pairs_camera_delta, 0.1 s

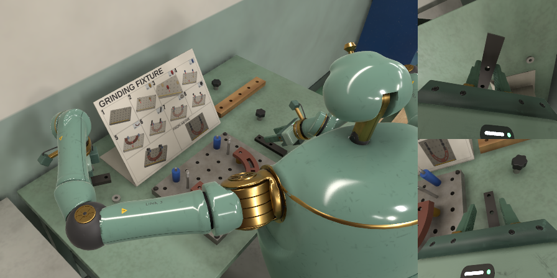R 223 -14 1315, -58 12 80, 66 -51 55, 50. L -341 118 1060, -3 72 70, -31 -67 68, 28. Base. Camera 960, 3 -72 -70

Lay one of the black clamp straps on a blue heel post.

R: position x=+0 y=+0 z=+0 | L: position x=+20 y=-9 z=-2 rotation rx=+0.3 ry=-6.8 rz=-6.6 grip=-28 | base forward=+0 left=+0 turn_left=+0.0
